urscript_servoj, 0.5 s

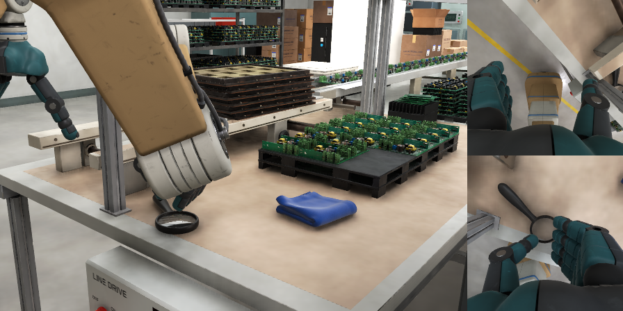R joints 19 22 97 -158 114 -60, 484 -342 76, 0 -3 -100, -38 -92 3, 29, tips 0 -28 180, 43 26 184, 14 26 184, -14 26 184, -43 26 184. L joints 59 -12 53 0 -107 115, 616 -25 164, 0 0 -100, 0 -100 0, 156, tips 0 97 180, 43 -93 183, 14 -93 183, -14 -93 183, -43 -93 183. Torso joints 569. Camera -395 -387 395, 96 -7 -28, -7 -100 0
servoj([0.3258, 0.3841, 1.6918, -2.7572, 1.9848, -1.0406]) # right
rq_move(208) # right
set_thumb([0.000, -0.028, 0.180]) # right
set_index([0.043, 0.026, 0.184]) # right
set_middle([0.014, 0.026, 0.184]) # right
set_ring([-0.014, 0.026, 0.184]) # right
set_little([-0.043, 0.026, 0.184]) # right
servoj([1.0211, -0.2139, 0.9227, 0.0077, -1.8635, 2.0089]) # left
rq_move(0) # left
set_thumb([0.000, 0.097, 0.180]) # left
set_index([0.043, -0.093, 0.183]) # left
set_middle([0.014, -0.093, 0.183]) # left
set_ring([-0.014, -0.093, 0.183]) # left
set_little([-0.043, -0.093, 0.183]) # left
set_torso([0.569])

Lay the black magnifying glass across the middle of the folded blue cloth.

servoj([0.3193, 0.3768, 1.6697, -2.7670, 1.9582, -1.0496]) # right
rq_move(103) # right
set_thumb([0.000, -0.061, 0.181]) # right
set_index([0.043, 0.059, 0.184]) # right
set_middle([0.014, 0.059, 0.184]) # right
set_ring([-0.014, 0.059, 0.184]) # right
set_little([-0.043, 0.059, 0.184]) # right
